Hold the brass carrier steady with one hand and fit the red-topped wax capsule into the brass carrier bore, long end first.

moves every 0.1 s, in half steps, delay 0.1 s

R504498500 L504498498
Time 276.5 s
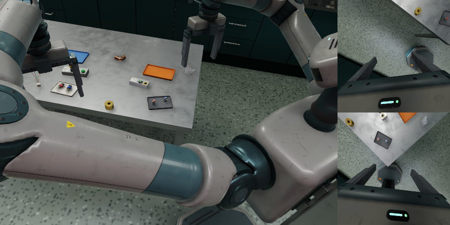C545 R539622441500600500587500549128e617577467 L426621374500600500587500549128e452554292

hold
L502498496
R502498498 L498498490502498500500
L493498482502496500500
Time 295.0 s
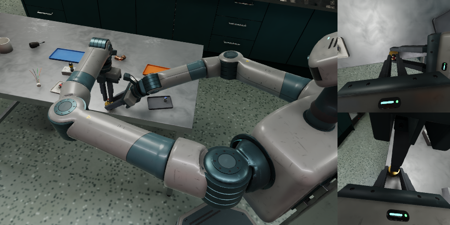C545 R444690443425564514519500598040e577631451 L445683442500600500598500481017e443621357

L502514500
L502520498
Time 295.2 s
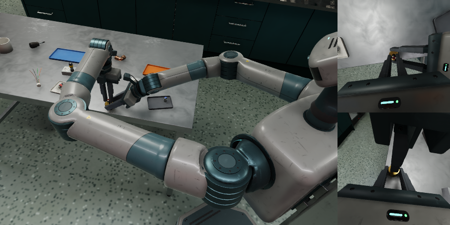C545 R444690443425564514519500598040e577631451 L445685442500600500598500481017e443621357

L502518498
L502516498
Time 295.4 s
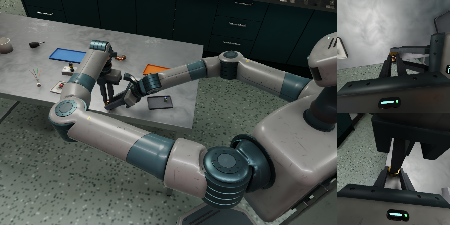C545 R444690443425564514519500598040e577631451 L445686442500600500598500481017e443622357

L502512500
L502508498
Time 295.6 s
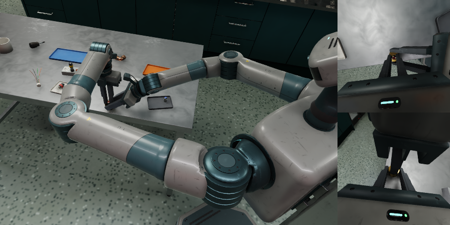C545 R444690443425564514519500598040e577631451 L445688442500600500598500481017e443623357

hold
hold
L502502498
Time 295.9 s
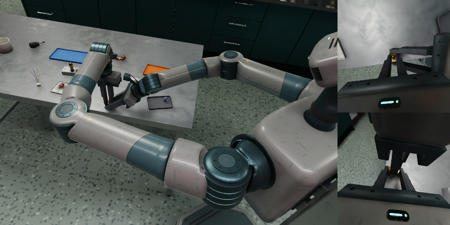C545 R444690443425564514519500598040e577631451 L445688442500600500598500481017e443623357

R502498500500500500518 L502500498500500500517
L502498498
hold
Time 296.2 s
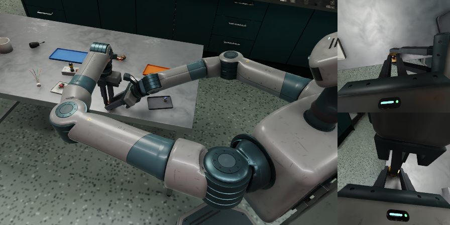C545 R444691443425565514519500598058e577631451 L445688442500600500598500481031e443623357

hold
R506494498 L504494500
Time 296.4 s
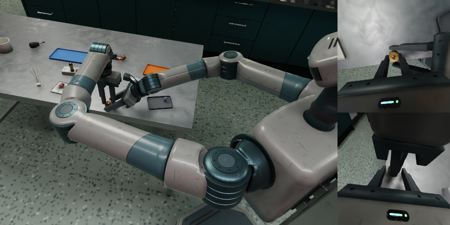C545 R444691443425565514519500598058e577631451 L445688442500600500598500481034e443623357

R514488495 L504484500
R526478495 L504468500
